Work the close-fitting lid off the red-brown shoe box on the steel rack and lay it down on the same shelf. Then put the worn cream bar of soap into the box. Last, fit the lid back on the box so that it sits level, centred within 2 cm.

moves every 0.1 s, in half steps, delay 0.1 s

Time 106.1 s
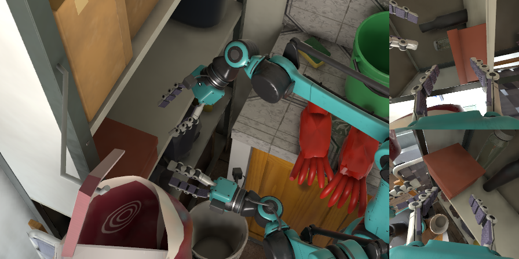C560 R486797433433571476466500594080e606737375 L489819402408501540500600498080e567744319

hold
hold
hold
hold
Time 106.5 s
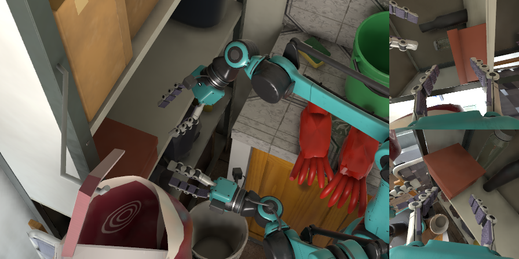C560 R486797432433571476466500594080e606737375 L489819402408501540500600498080e567744319

hold
hold
hold
hold
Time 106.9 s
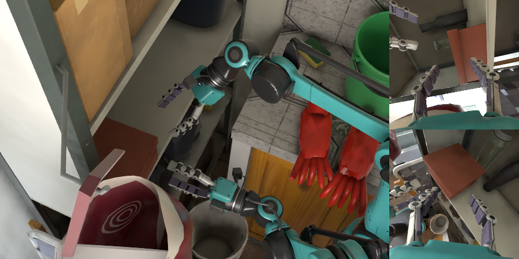C560 R486797432433571476466500594080e606737375 L489819402408501540500600498080e567744319

done
